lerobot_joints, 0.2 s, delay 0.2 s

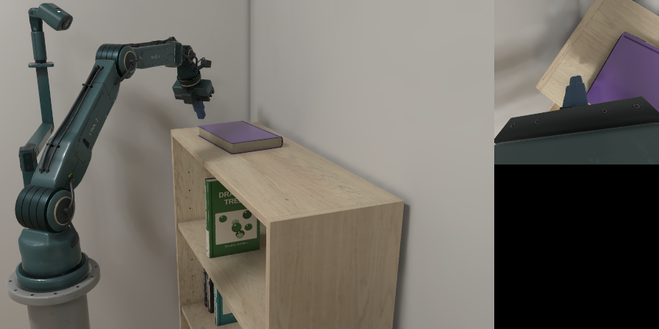R joints -48 42 56 0 52 0, 463 513 1110, 34 37 -87, 74 -67 0, 0. Camera 25 -1016 1438, 34 89 -30, 93 -36 0
{"j1.pos": -47.9, "j2.pos": 42.0, "j3.pos": 55.8, "j4.pos": 0.0, "j5.pos": 52.1, "j6.pos": 0.0, "grip.pos": 0}

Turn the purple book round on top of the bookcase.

{"j1.pos": -48.0, "j2.pos": 42.6, "j3.pos": 57.7, "j4.pos": 0.0, "j5.pos": 49.5, "j6.pos": 0.1, "grip.pos": 0}
